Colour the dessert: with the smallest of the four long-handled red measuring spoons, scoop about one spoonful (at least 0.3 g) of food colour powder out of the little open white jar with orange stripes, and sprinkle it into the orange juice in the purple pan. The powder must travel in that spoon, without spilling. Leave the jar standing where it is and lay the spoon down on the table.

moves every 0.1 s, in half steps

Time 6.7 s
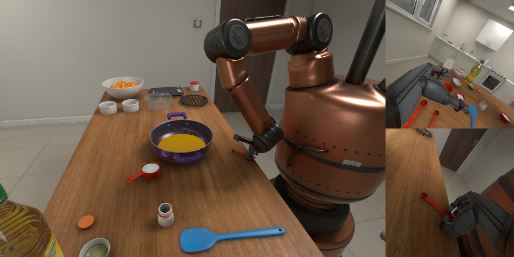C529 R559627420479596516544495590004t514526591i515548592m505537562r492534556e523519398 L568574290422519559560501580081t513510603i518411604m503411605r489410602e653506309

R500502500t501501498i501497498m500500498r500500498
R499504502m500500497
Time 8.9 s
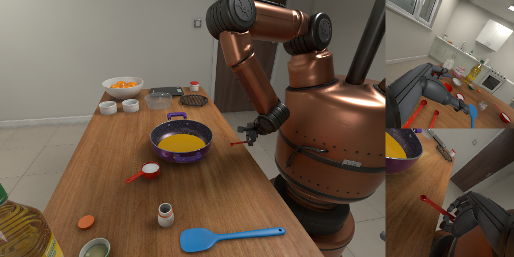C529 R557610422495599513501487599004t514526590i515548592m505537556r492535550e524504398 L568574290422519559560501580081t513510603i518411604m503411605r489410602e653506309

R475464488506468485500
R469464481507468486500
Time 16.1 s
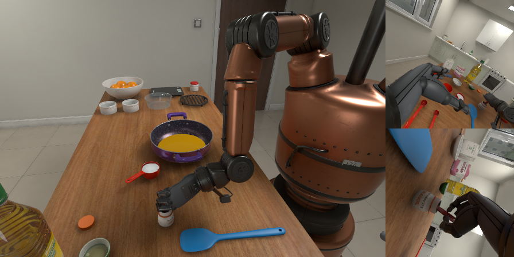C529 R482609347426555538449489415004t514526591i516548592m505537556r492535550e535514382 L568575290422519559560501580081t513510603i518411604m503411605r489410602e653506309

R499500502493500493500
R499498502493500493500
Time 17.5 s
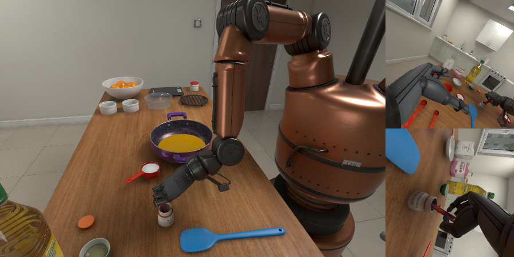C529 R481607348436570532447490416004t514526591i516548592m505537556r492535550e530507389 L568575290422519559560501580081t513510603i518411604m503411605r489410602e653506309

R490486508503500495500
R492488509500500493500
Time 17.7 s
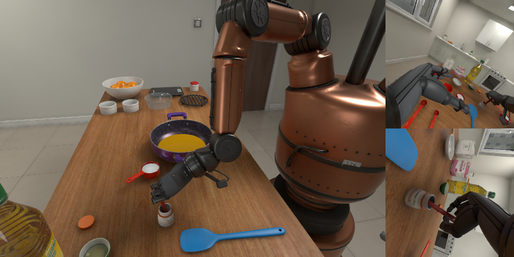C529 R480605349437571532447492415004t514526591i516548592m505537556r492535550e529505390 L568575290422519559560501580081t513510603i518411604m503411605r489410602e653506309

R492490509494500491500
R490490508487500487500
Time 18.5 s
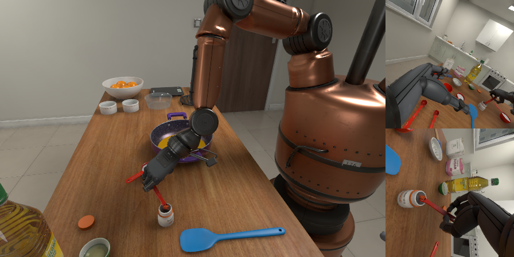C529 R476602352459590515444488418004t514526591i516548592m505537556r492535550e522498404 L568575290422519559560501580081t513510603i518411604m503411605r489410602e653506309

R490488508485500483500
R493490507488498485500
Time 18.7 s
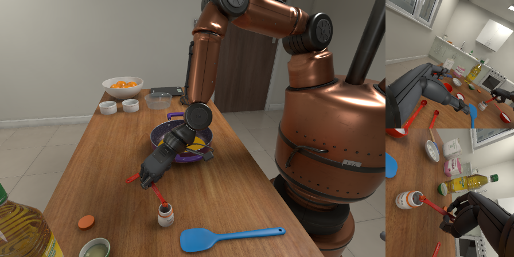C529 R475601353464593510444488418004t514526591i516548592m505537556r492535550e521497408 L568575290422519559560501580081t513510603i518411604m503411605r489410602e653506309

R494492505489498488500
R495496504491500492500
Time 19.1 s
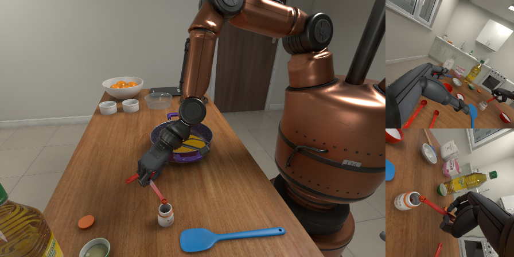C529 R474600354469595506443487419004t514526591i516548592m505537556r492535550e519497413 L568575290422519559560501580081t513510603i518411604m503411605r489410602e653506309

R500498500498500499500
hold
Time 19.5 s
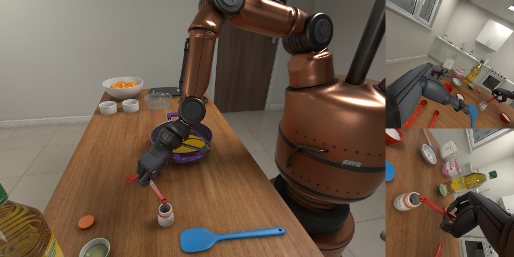C529 R474600354470595505443486419004t514526591i516548592m505537556r492535550e519497414 L568575290422519559560501580081t513510603i518411604m503411605r489410602e653506309

hold
R503484517
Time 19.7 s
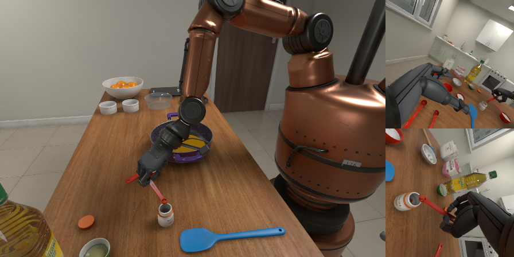C529 R474600354470595505443487419004t514526591i516548592m505537556r492535550e519497414 L568575290422519559560501580081t513510603i518411604m503411605r489410602e653506309

R504470534500502500500
R504458551500504500500
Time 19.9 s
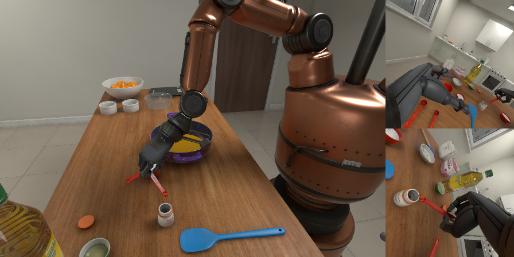C529 R475596358469595506443486419004t514526591i516548592m505537556r492535550e519493417 L568575290422519559560501580081t513510603i518411604m503411605r489410602e653506309

R504454561502506501500e507450546
R506458569506506502500e510450546
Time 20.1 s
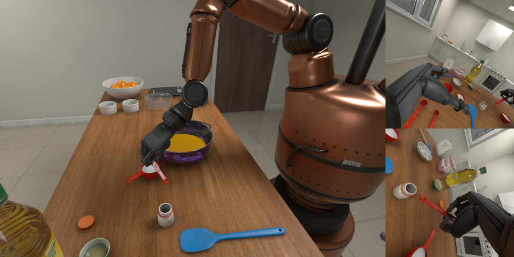C529 R475591365469595507441487421004t514526591i516548592m505537556r492535550e520488421 L568575290422519559560501580081t513510603i518411604m503411605r489410602e653507309

R507466572509506504500
R507474575511506505500
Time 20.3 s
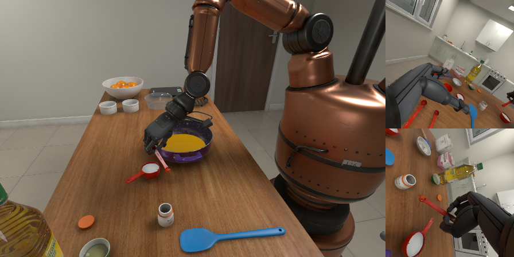C529 R476588373468594511439489421004t514526591i516548592m505537556r492535550e522483426 L568574290422519559560501580081t513510603i518411604m503411605r489410602e653506309

R509480576514506505500
R508482578515506506500
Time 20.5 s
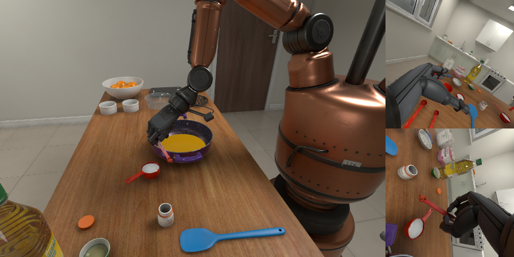C529 R477586382466593517438492422004t514526591i516548592m505537556r492535550e523478428 L568575290422519559560501580081t513510603i518411604m503411605r489410602e653507309

R508484578514506507500
R508484578513508506500
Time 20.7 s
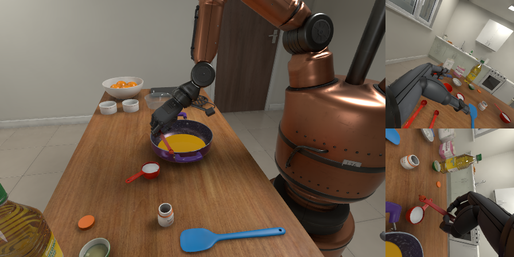C529 R478584391464591522436494423004t514526591i516548592m505537556r492535550e525475431 L568575290422519559560501580081t513510603i518411604m503411605r489410602e653507309

R508484578514508505500
R509484576515506506500
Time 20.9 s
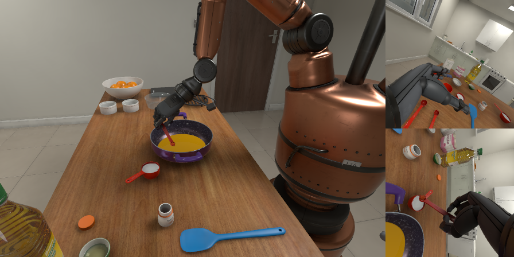C529 R478582399463589528434496425004t514526591i516548592m505537556r492535550e527472433 L568575290422519559560501580081t513510603i518411604m503411605r489410602e653507309

R509482576514506507500
R509484576514508507500
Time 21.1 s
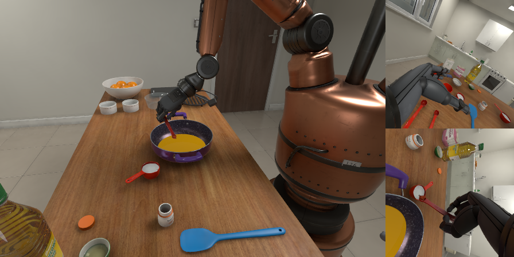C529 R479580407461586533432498426004t514526591i516548592m505537556r492535550e529469435 L568575290422519559560501580081t513510603i518411604m503411605r489410602e653507309

R509484576515508506500e512482525
R508484573517506507500e513484523
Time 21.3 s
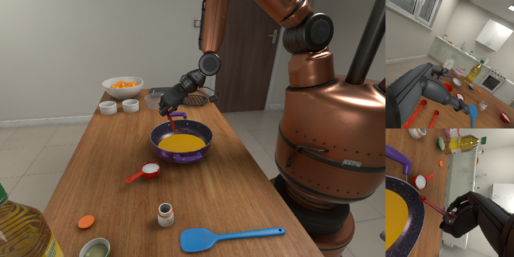C529 R480579416460583540430501428004t514526591i516548592m505537556r492535550e530467438 L568574290422519559560501580081t513510603i518411604m503411605r489410602e653506309

R507484568519508508500
R508484549523508509500
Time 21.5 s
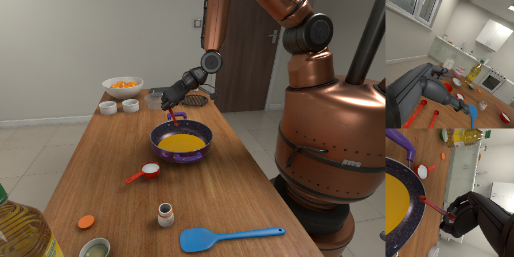C529 R481577423459578547428504430004t514526591i516548592m505537556r492535550e531466439 L568574290422519559560501580081t513510603i518411604m503411605r489410602e653507309

R508484524528508509500
R507486507531508511500
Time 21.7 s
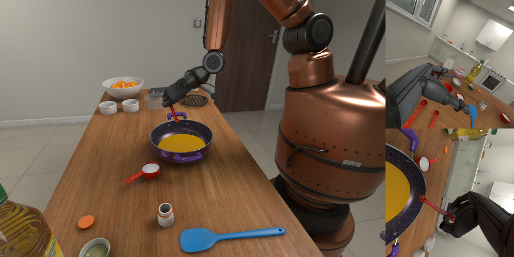C529 R482575425458571556426509433004t514526591i516548592m505537556r492535550e532465437 L568574290422519559560501580081t513510603i518411604m503411605r489410602e653506309

R507488500534510511500
R508490496535510512500
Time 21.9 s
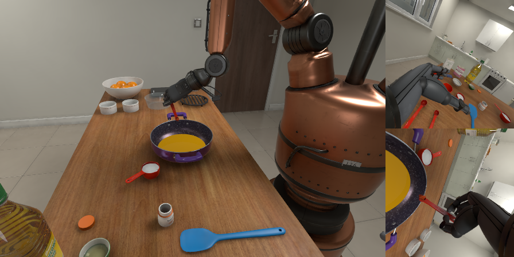C529 R482573425457562566423514437004t514526591i516548592m505537556r492535550e532466432 L568574290422519559560501580081t513510603i518411604m503411605r489410602e653506309

R509492494535508512500
R508492496534508511500
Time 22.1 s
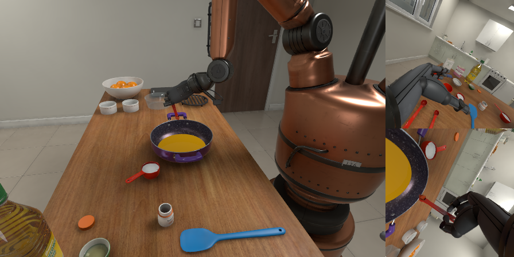C529 R483572425457551574421518441004t514526591i516548592m505537556r492535550e531468426 L568575290422519559560501580081t513510603i518411604m503411605r489410602e653506309

R506492495534510511500
R506494495535510512500
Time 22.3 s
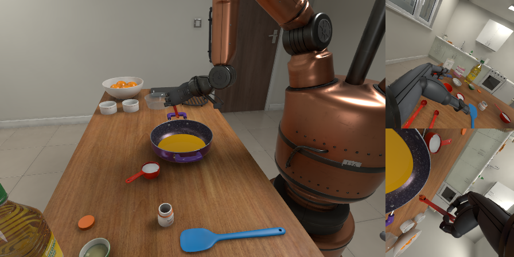C529 R484571425458539582418522447004t514526591i516548592m505537556r492535550e530470420 L568574290422519559560501580081t513510603i518411604m503411605r489410602e653506309

R506498495535508512500
R506500492534506511500
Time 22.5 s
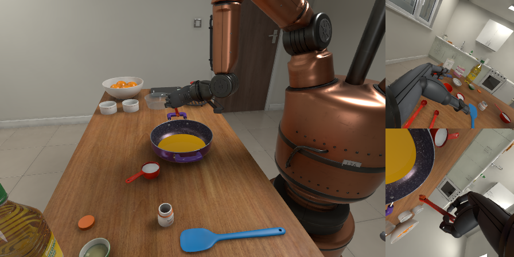C529 R484570424458526587416525452004t514526591i516548592m505537556r492535550e529474414 L568575290422519559560501580081t513510603i518411604m503411605r489410602e653506309

R508502488534506511500e490548450
R507506486534504514500
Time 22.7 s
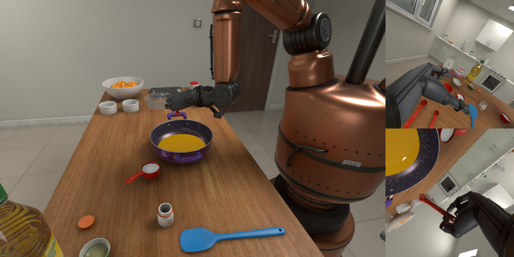C529 R485570423459513590414527457004t514526591i516548592m505537556r492535550e528479409 L568574290422519559560501580081t513510603i518411604m503411605r489410602e653506309

R506510485534502514500
R506512485534502514500
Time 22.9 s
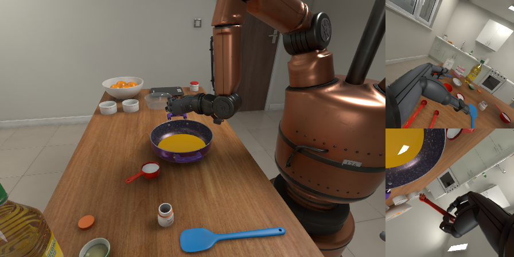C529 R486571421460499591412528461004t514526591i516548592m505537556r492535550e528485403 L568575290422519559560501580081t513510603i518411604m503411605r489410602e653506309

R507512486534502514500
R506512487534502514500
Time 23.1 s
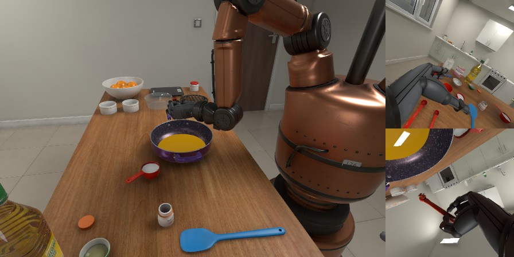C529 R486572420461485591410528466004t514526591i516548592m505537556r492535550e528492397 L568575290422519559560501580081t513510603i518411604m503411605r489410602e653506309

R505514486534502514500
R505514489531502514500
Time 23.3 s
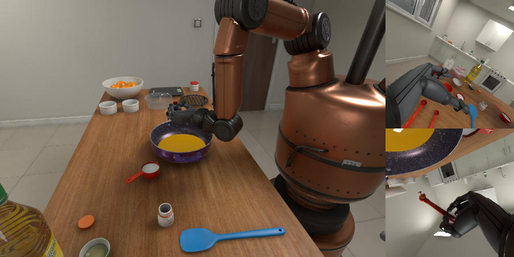C529 R487573418462472588409528470004t514526591i516548592m505537556r492535550e529499392 L568575290422519559560501580081t513510603i518411604m503411605r489410602e653506309

R504512491527502511500
R503508495520502506500t501503499e515542471
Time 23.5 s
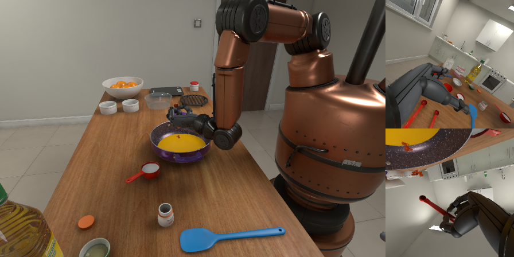C529 R487574417465462586407527473004t514526591i516548592m505537556r492535550e529506389 L568575290422519559560501580081t513510603i518411604m503411605r489410602e653506309

R502506497514500505500e520526470
hold
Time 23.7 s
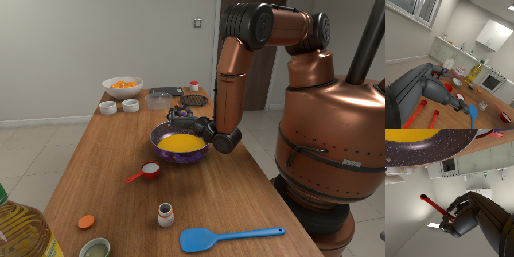C529 R487574417465458584407527474004t515525591i516548592m505537556r492535550e532509386 L568575290422519559560501580081t513510603i518411604m503411605r489410602e653506309

R501500498502500501500
hold
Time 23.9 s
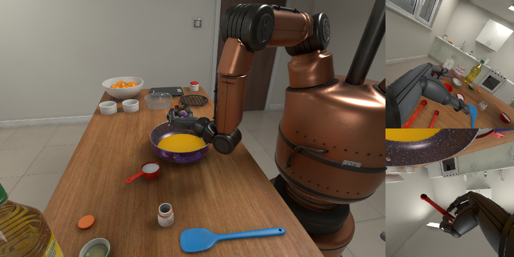C529 R487574417465458584407526475004t515525591i516548592m505537556r492535550e532509385 L568574289422519559560501580081t513510603i518411604m503411605r489410602e653506309

hold
hold
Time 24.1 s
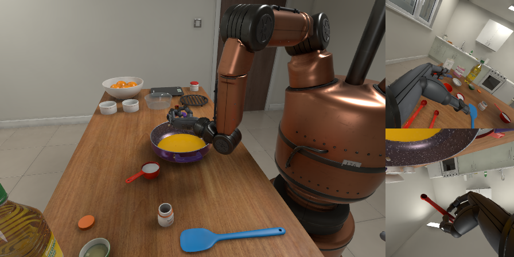C529 R487574417465458584407526475004t515525591i516548592m505537556r492535550e532509385 L568574290422519559560501580081t513510603i518411604m503411605r489410602e653506309

hold
hold
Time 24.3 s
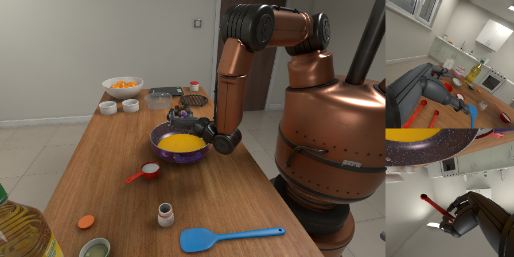C529 R488574417465458584407526474004t515525591i516548592m505537556r492535550e532509385 L568575290422519559560501580081t513510603i518411604m503411605r489410602e653506309

hold
hold
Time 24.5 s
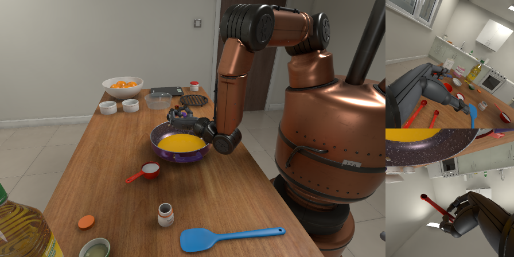C529 R487574417465458584407526474004t515525591i516548592m505537556r492535550e532509385 L568575290422519559560501580081t513510603i518411604m503411605r489410602e653507309

hold
hold
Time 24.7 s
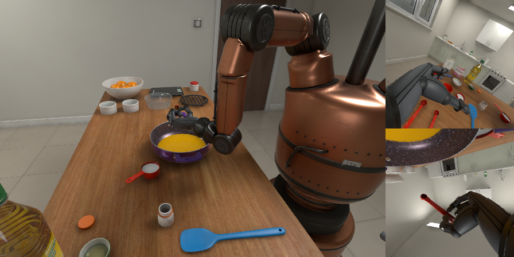C529 R487574417465458584407526474004t515525591i516548592m505537556r492535550e532509385 L568575290422519559560501580081t513510603i518411604m503411605r489410602e653507309

hold
hold
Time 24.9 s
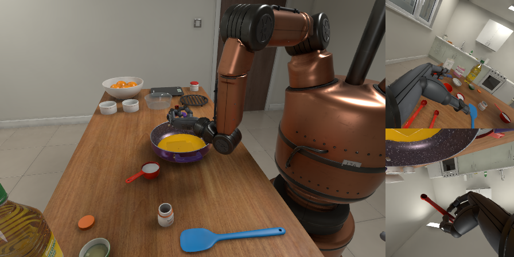C529 R487574417465458584407526474004t515525591i516548592m505537556r492535550e532509385 L568575290422519559560501580081t513510603i518411604m503411605r489410602e653507309

hold
hold
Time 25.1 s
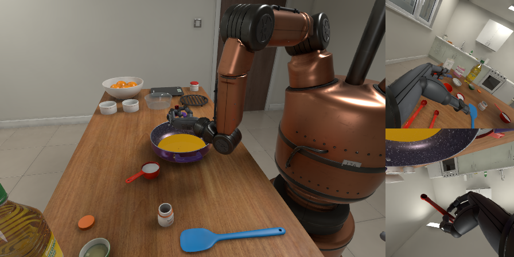C529 R487574417465458584407526474004t515525591i516548592m505537556r492535550e532509385 L568575290422519559560501580081t513510603i518411604m503411605r489410602e653507309

hold
R503496499493502500500
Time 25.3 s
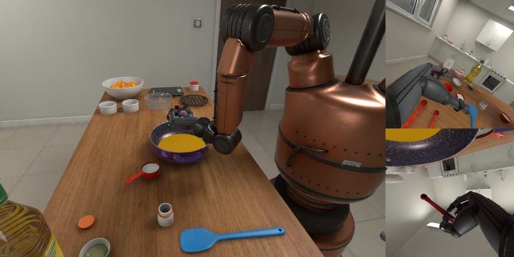C529 R488574417465458584407526474004t515525591i516548592m505537556r492535550e532509385 L568575290422519559560501580081t513510603i518411604m503411605r489410602e653507309

R504492498486502500500
R506488495476502500500
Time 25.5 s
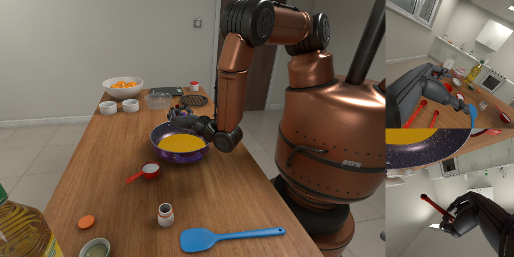C529 R488573416466464587407524474004t515525591i516548592m505537556r492535550e532507386 L568575290422519559560501580081t513510603i518411604m503411605r489410602e653507309

R509486494468504500500
R512486493465506498500
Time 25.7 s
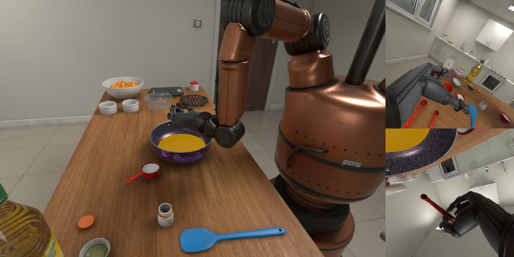C529 R489572416467475591406521472004t515525591i516547592m505537556r492535550e532502387 L568575290422519559560501580081t513510603i518411604m503411605r489410602e653507309

R511486495464506500500
R509486497464506500500
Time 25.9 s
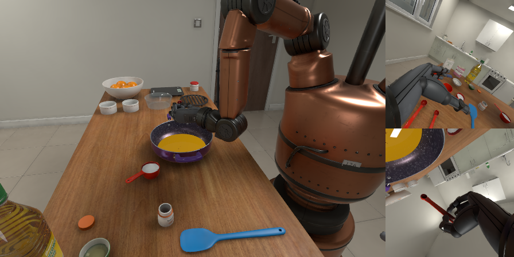C529 R490571415469488594406517472004t515525591i516547592m505537556r492535550e532496390 L568575290422519559560501580081t513510603i518411604m503411605r489410602e653507309

R509486497464506500500
R511488498464504500500
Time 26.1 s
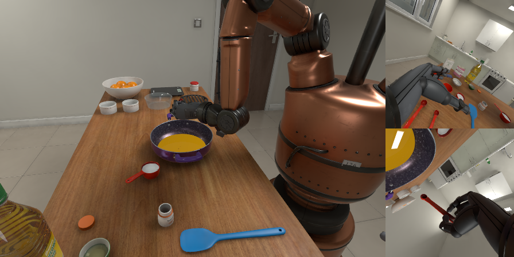C529 R491570415471501596405514471004t515525591i516547592m505537556r492535550e532491392 L568575290422519559560501580081t513510603i518411604m503411605r489410602e653507309

R511490498464504500500
R511492498467506499500
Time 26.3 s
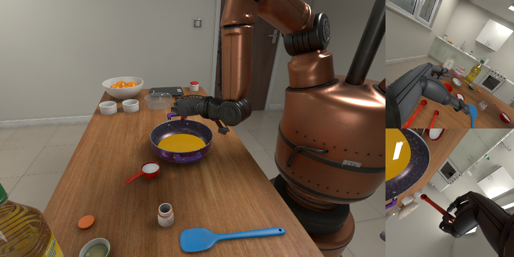C529 R493570415473514595405510471004t515525591i516547592m505537556r492535550e532486396 L568575290422519559560501580081t513510603i518411604m503411605r489410602e653507309

R512492496465506498500
R514496493464504500500
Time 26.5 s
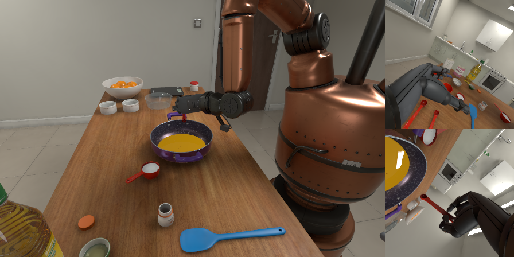C529 R494570414475527593404507472004t515525591i516547592m505537556r492535550e532481399 L568575290422519559560501580081t513510603i518411604m503411605r489410602e653507309

R518500488464504500500e500468532
R526506476465504498500e500474524
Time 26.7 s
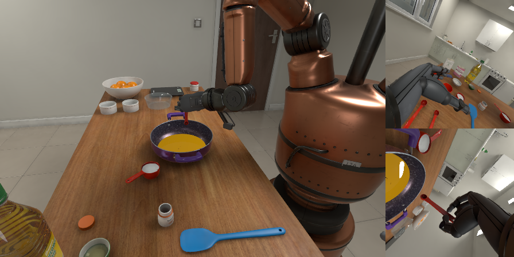C529 R496571412476539589404503473004t515525591i516547592m505537556r492535550e532478402 L568574290422519559560501580081t513510603i518411604m503411605r489410602e653507309

R532508464463504497500
R536512457465504495500
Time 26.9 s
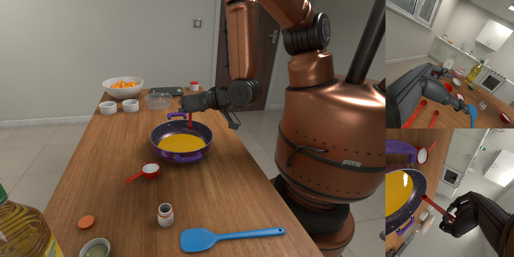C529 R500572407478551583404501474004t515525591i516547592m505537556r492535550e533475404 L568575290422519559560501580081t513510603i518411604m503411605r489410602e653506309

R538516455465502495500
R538516455463502497500
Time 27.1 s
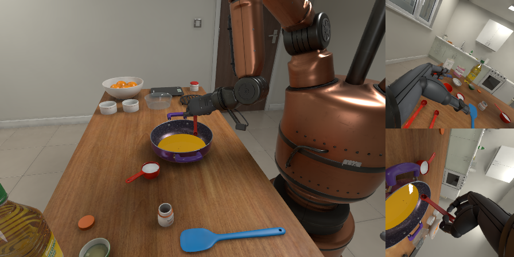C529 R504574402479562576403499474004t515525591i516547592m505537556r492535550e534474404 L568575290422519559560501580081t513510603i518411604m503411605r489410602e653507309

R536518454463504497500
R536520454465504495500
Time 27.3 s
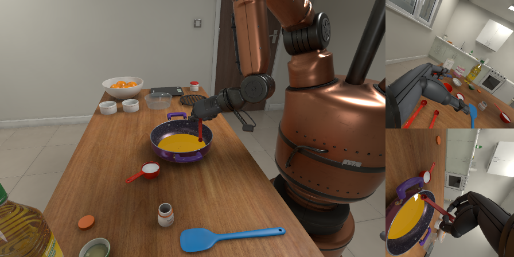C529 R508577397481572567403497476004t515525591i516547592m505537556r492535550e535473404 L568575290422519559560501580081t513510603i518411604m503411605r489410602e653506309

R538522455465502495500
R538522455463502497500
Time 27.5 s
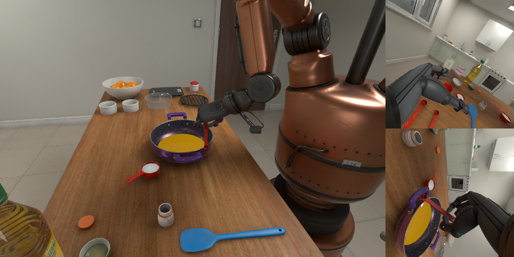C529 R512580392483581557403495478004t515525591i516547592m505537556r492535550e535473404 L568575290422519559560501580081t513510603i518411604m503411605r489410602e653506309

R538524455463502497500
R535526456465502495500e492514497
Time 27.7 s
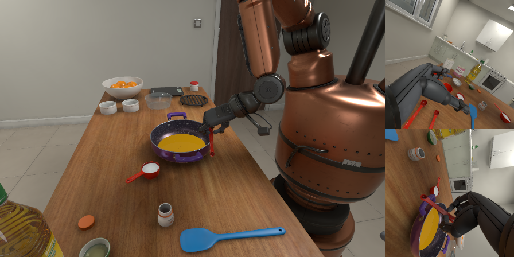C529 R516583386484588545402493479004t515525591i516547592m505537556r492535550e535474403 L568575290422519559560501580081t513510603i518411604m503411605r489410602e653506309

R531530461465504495500e487520498
R524540472465504495500e481528499
